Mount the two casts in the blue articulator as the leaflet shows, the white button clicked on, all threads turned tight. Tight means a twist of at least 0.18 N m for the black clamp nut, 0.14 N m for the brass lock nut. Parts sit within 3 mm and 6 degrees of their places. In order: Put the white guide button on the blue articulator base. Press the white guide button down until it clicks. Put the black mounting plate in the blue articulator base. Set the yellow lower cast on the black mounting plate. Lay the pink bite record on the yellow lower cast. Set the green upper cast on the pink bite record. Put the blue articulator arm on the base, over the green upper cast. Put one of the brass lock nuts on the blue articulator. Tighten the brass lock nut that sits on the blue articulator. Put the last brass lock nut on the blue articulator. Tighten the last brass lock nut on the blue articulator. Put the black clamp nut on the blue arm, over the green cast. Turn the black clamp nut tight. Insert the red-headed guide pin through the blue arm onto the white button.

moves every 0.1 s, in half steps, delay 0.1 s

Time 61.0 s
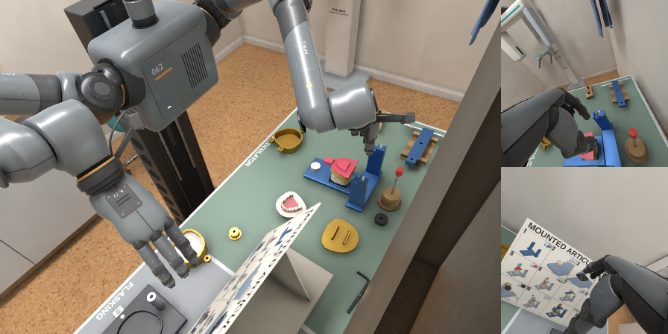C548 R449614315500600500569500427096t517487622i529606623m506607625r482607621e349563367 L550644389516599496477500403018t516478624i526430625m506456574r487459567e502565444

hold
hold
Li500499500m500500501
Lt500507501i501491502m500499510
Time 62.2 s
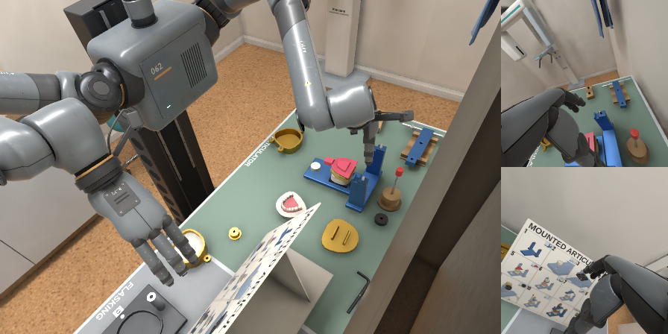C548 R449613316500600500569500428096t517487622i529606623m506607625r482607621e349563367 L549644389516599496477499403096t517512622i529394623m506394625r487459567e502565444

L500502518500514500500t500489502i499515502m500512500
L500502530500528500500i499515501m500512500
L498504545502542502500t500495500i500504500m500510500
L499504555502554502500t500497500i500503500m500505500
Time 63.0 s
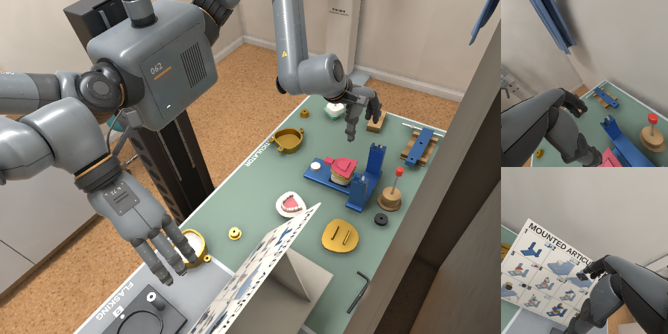C548 R448613316500600500569500428096t517487622i529606623m506607625r482607621e349563367 L549645406510599489425500434072t517498624i528410625m506409625r487459567e504548464

L501508548504564501500t501491500i500505500m500505500r500500499e557522623
L500508546502564502500t500504500i500498500m500498501r500500501e554540632
L500506544502564500500m500498500e545554635
L500506542502566500500e532568635
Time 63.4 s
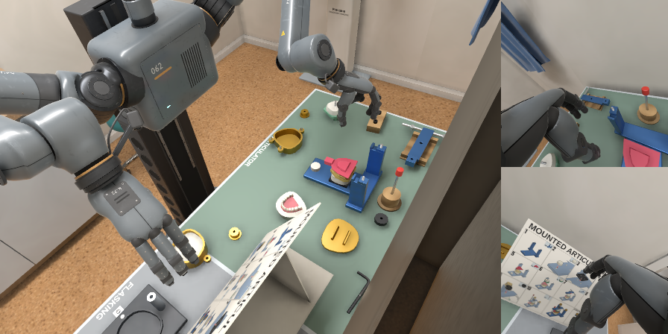C548 R449613316500600500569500428096t517487622i529606623m506607625r482607621e349563367 L548647416503599489402500478064t517493624i527412625m506412625r487460566e516552491

L499506540502566500500e516574631
L500506542502564498500e499576625
L502506542502564498500e483568613
L502506542502566500500e469556599
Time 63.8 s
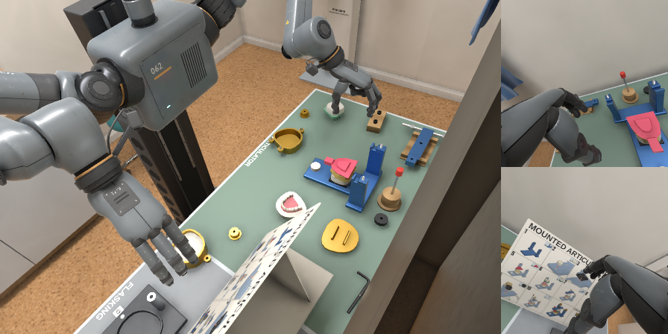C548 R449613316500600500569500428096t517487622i529606623m506607625r482607621e349563367 L547649425498599490404501528069t517496624i527410625m506410624r487460567e520567520

L500508542504566499500e461542584
L499508540504566497500e461530566
L499508540504566497500e463520552
L499508540502566498500
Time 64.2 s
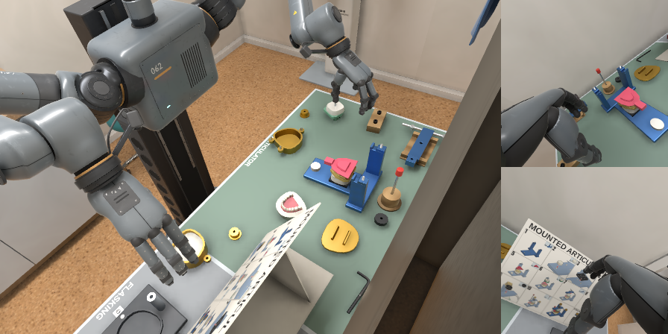C548 R448613316500600500569500428096t517487622i529606623m506607625r482607621e349563367 L547650434495600494430501571069t517496624i527410625m506410624r487460567e512577538

L497508539502566498500
L497508539502564498500
L499508538502564498500
L497508541502566498500
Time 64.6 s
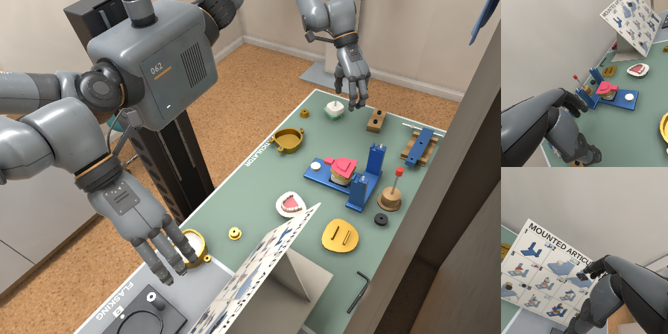C548 R448613316500600500569500428096t517487622i529606623m506607625r482607621e349563367 L547652443495600496471502596069t517496624i527410625m506410624r487460567e506579545

L495508541502566498500
L496508543502568498500
L496510543502568500500
L496510543500568500500
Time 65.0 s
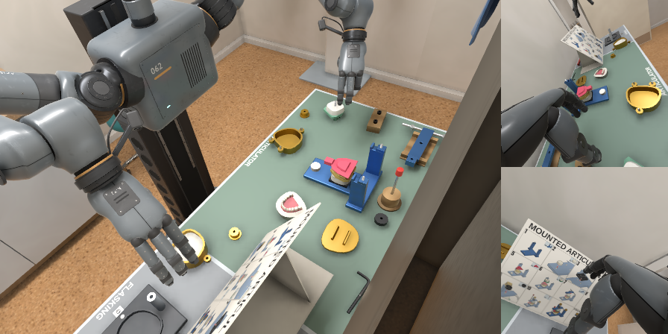C548 R448613316500600500569500428096t517487622i529606623m506607625r482607621e349563367 L547654452497600498520503598069t517496624i527410625m506410624r487460567e507579545

L496512547500566500500
L497516549500566500500
L497522549500566500500
L497526549502562498500
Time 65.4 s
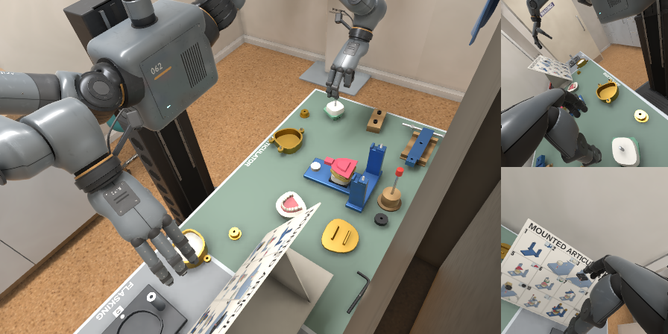C548 R448613316500600500569500428096t517487622i529606623m506607625r482607621e349563367 L546657462497600497564504576069t517496624i527410625m506410624r487460567e511578540

L496530543502556498500
L496534533500548500500e522496471
L498538518500532500500
L501534506502516500500
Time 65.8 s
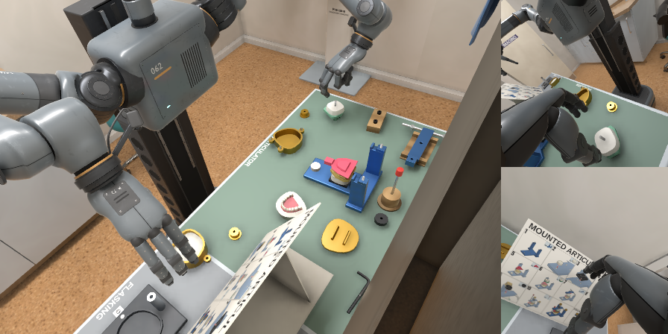C548 R448613316500600500569500428096t517487622i529606623m506607625r482607621e349563367 L545664470497600497589504546069t517496624i527410625m506410624r487460567e515578535

L500524502502508500500
hold
hold
L498504500
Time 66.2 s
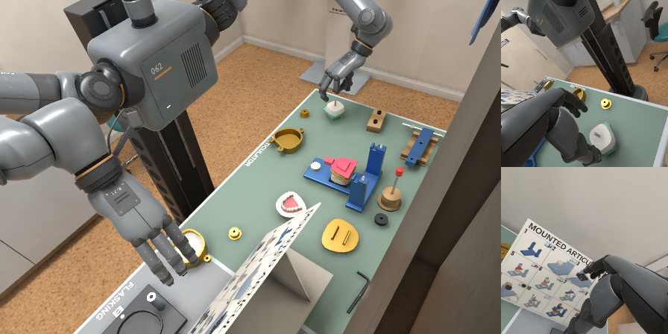C548 R449613316500600500569500427096t517487622i529606623m506607625r482607621e349563367 L545668471497600498591503541069t517496624i527410625m506410624r487460567e517578532

L496522501
L496544499500500502500
L498556498
L500558500
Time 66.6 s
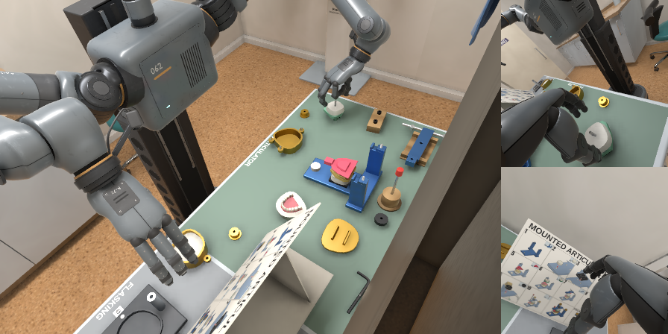C548 R448613316500600500569500428096t517487622i529606623m506607625r482607621e349563367 L545674471496600499591504541069t517496624i527410625m506410624r487460567e519579530

L500544500
L498528500
L498514500
hold
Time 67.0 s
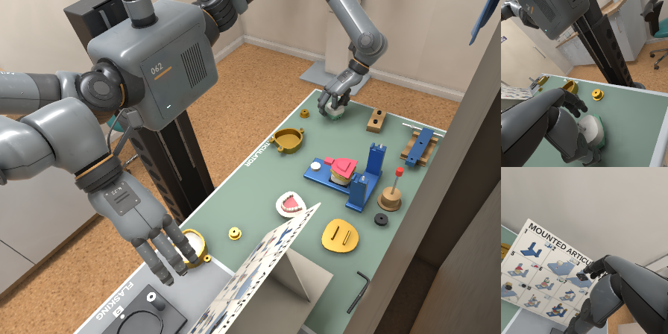C548 R449613316500600500569500428096t517487622i529606623m506607625r482607621e349563367 L545683471496600499591504541069t517496624i527410625m506410624r487460567e522582527

hold
L500502500t500499500i500501500m500503500
Lt500494500i499507500m500508500
Lt500490499i499510499m500512500
L500500500t500490500i499510500m500512500
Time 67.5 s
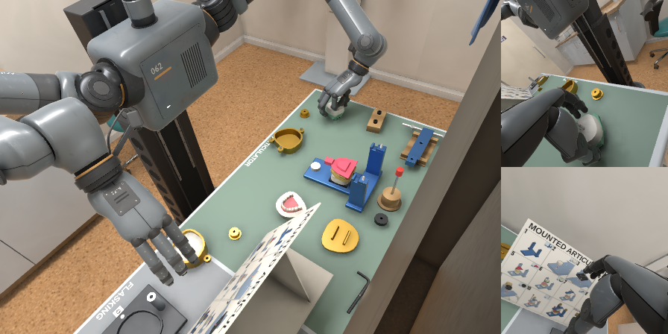C548 R448613316500600500569500428096t517487622i529606623m506607625r482607621e349563367 L545683471496600499591504541062t517493624i527414625m506415625r487460567e522582527

Lt500501500i499510500m500505500
Lt500506500i500505500m500501500
Lt500501500i500500499
Lt500493499i500501499m500503499r500500499
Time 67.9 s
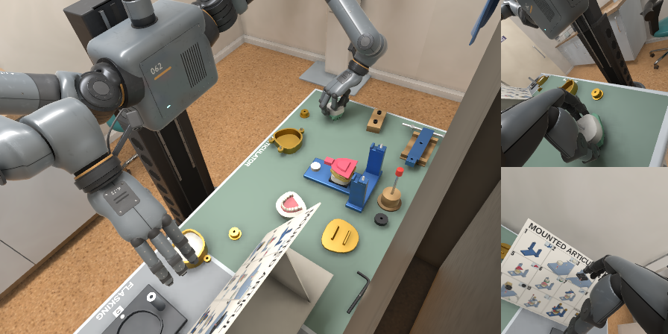C548 R448613316500600500569500428096t517487622i529606623m506607625r482607621e349563367 L545683471496600499591504541052t517492624i526424625m506422625r487460567e522582527

Lt501487499i500503500m500505499r500500497
hold
L500496500i500505500m500505499r500500497
L500480500500498500500t500488499i499507499m500508499r500500497
L499460496500492500500t500487499i499508499r500500497
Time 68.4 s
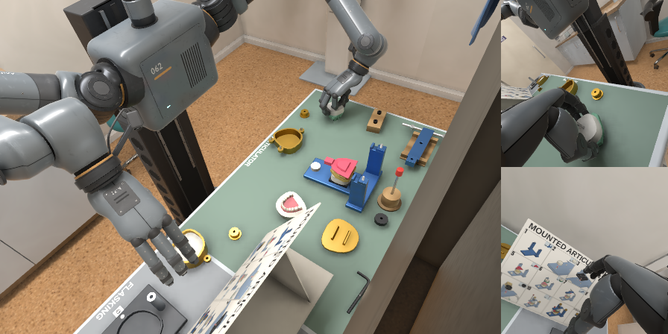C548 R448613316500600500569500428096t517487622i529606623m506607625r482607621e349563367 L545683471496600499591504541048t517488623i526423625m506423624r487460564e522582527

L498442486500478500500t501486499r500500497
L496432474500466500500r500500497
L494436458500458500500
L494446444500452500500m500507498r500499498
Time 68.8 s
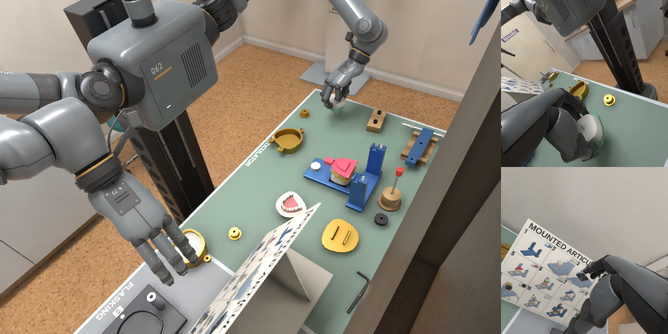C548 R449613316500600500569500428096t517487622i529606623m506607625r482607621e349563367 L544672468497600498584504555047t517488624i526425625m506424625r487460560e518580533

L496456438500450498500
L495462436500448498500
L493468436500446500500r500499498
L493472436500444500500
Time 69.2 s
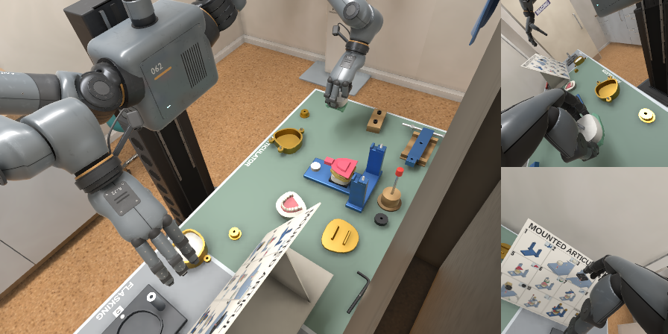C548 R449613316500600500569500428096t517487622i529606623m506607625r482607621e349563367 L544662454498600498557503582047t517488624i526425625m506425625r487459558e513578537

L496474438500446498500
L495476436498444498500
L496478438498446498500e501488492
L496478438500446498500
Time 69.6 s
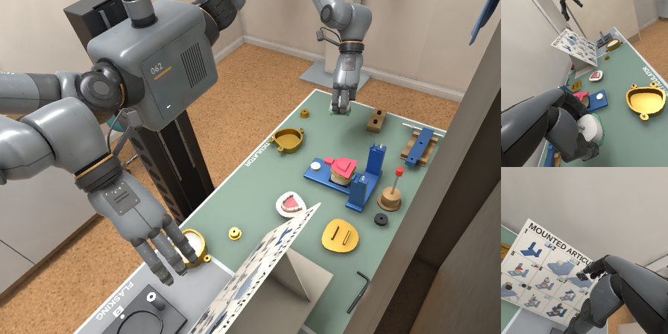C548 R448613316500600500569500428096t517487622i529606623m506607625r482607621e349563367 L542656441499600498518502598047t517488624i526425625m506425625r486458556e512577538

L494478438500448498500
L494480440498450498500
L495482436498448498500e525498464
L495484434500448498500
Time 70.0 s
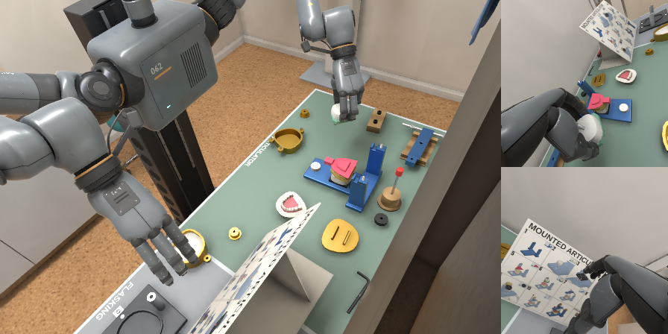C548 R448613316500600500569500427096t517487622i529606623m506607625r482607621e349563367 L541651427500600498479502598046t517488624i526425625m506425625r486458556e515574533

L494488428500446498500
L494490424498446498500
L492498424498450500500
L494508428498454500500
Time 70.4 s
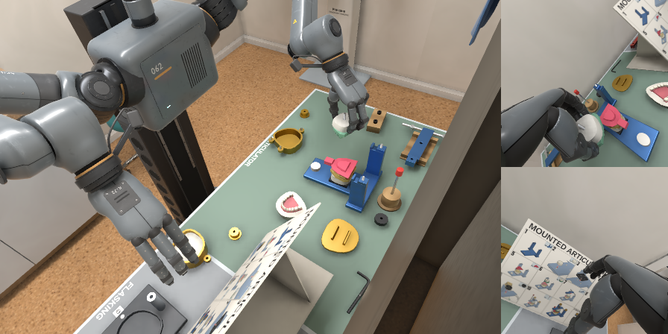C548 R449613316500600500569500428096t517487622i529606623m506607625r482607621e349563367 L540649412502600499443502582047t517488624i526425625m506425625r486458556e522572519

L496528442498460498500
L497544460498466498500
L497546480500476500500e513516448
L499540494500488500500e508514471
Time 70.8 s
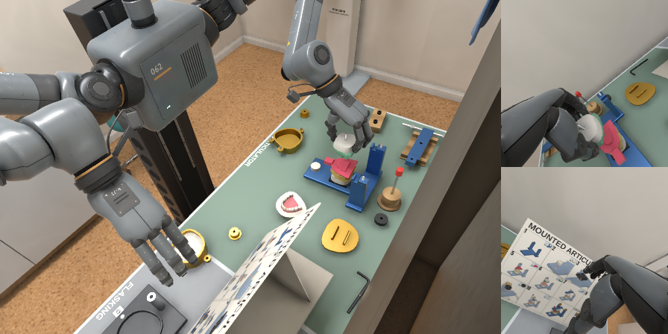C548 R448613316500600500569500427096t517487622i529606623m506607625r482607621e349563367 L539655399502600499421502561047t517488624i526425625m506425625r486458556e528574500

L500528502e505512489
L500516502e504508497
L500508502e502504500
hold
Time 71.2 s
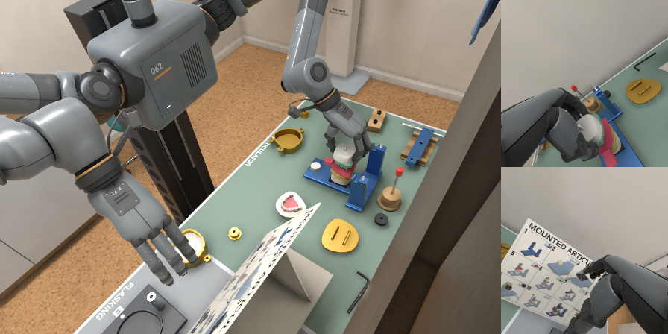C548 R448613316500600500569500428096t517487622i529606623m506607625r482607621e349563367 L539661398502600500417502556047t517488624i526425625m506425625r486458556e529577495

hold
hold
L496506501498500502500
L494514499499500506500
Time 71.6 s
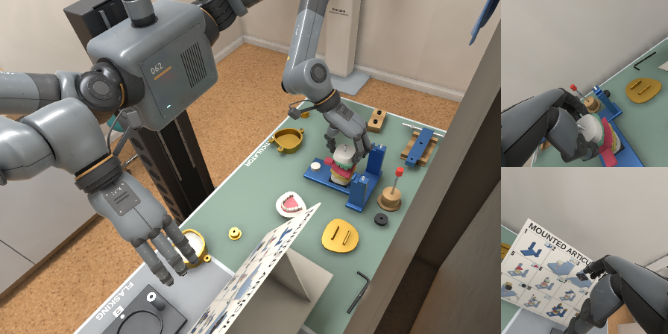C548 R448613316500600500569500428096t517487622i529606623m506607625r482607621e349563367 L539662398502600499418502557047t517488624i526425625m506425625r486458556e529577495

L496518499
L498516500
L500512500
L500508502
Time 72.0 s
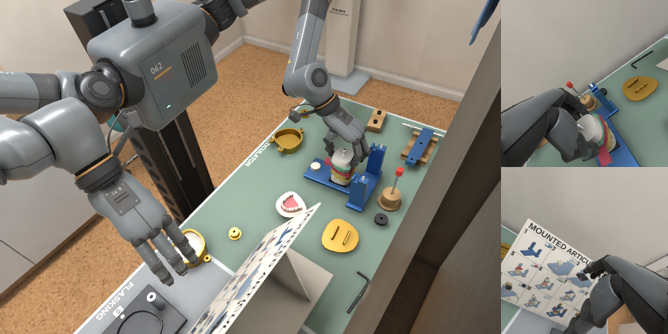C548 R448613316500600500569500428096t517487622i529606623m506607625r482607621e349563367 L538665398500600499417500556047t517488624i526425625m506425625r486458556e530579495

hold
hold
L500508500
hold
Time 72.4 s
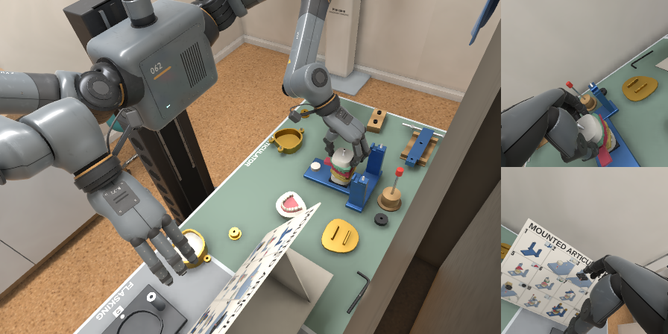C548 R448613316500600500569500428096t517487622i529606623m506607625r482607621e349563367 L538665398499600499417500556046t516488624i526425625m506424625r486458556e530579495

hold
L500500502
L500492502
L500488500
L500486500
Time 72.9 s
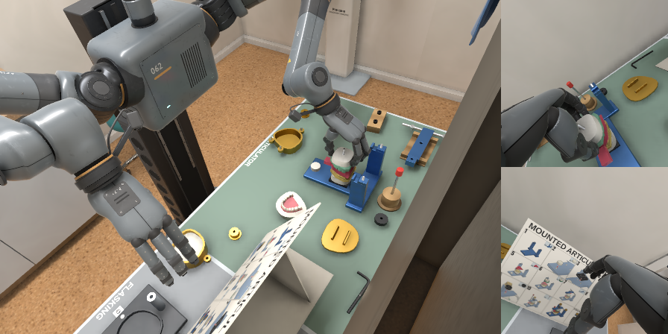C548 R449613316500600500569500428096t517487622i529606623m506607625r482607621e349563367 L538664398499600499417500556046t517488624i526425625m506425625r486458556e530579495

L500490500
hold
L500498500
hold
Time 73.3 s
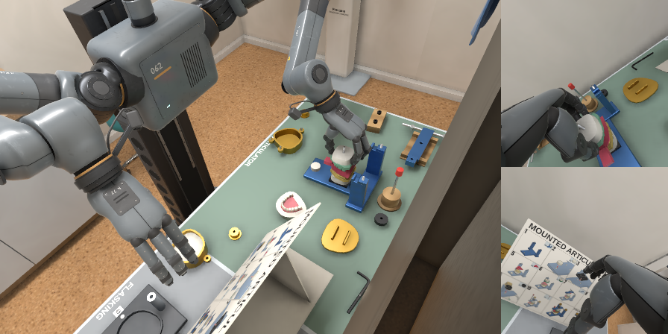C548 R448613316500600500569500428096t517487622i529606623m506607625r482607621e349563367 L538663398500600499417500557046t517488624i526425625m506425625r486458556e530578496

hold
hold
L500502500500500498500
L500506500500502498500
L500512500
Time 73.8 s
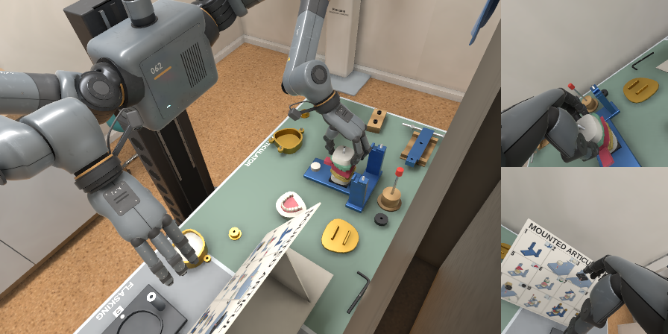C548 R448613316500600500569500428096t517487622i529606623m506607625r482607621e349563367 L538663398500600499418501557046t517488624i526425625m506425625r486458556e530578495

L502514500
L500510500
L500504500
hold
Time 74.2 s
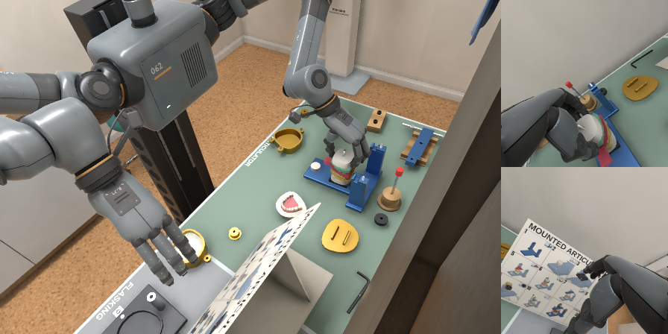C548 R449613316500600500569500428096t517487622i529606623m506607625r482607621e349563367 L538666398501600499418501557046t517488624i526425625m506425625r486458556e530580495

L498502500
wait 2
Lt501493499i500504499m500504499
L500500502t500501500i500501500m500501500
Li500499500m500499500
Lt500501500i500498500m500498500
Lt500501500i500497500m500497500
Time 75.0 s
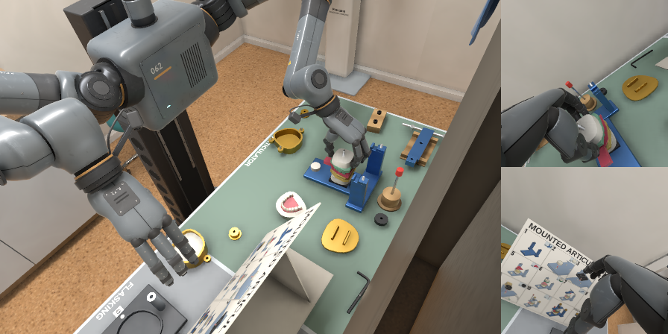C548 R448613316500600500569500428096t517487622i529606623m506607625r482607621e349563367 L538666398501600499418501557050t517490624i526423625m506423625r486458556e530580495

Lt500502500i500497500m500497500
Lt500508500i501490500m500490500r500501504
Lt500506500r500501505
Lt500502500r500501505
L500494500t500494500i500505500m500505500r500501507e498492500
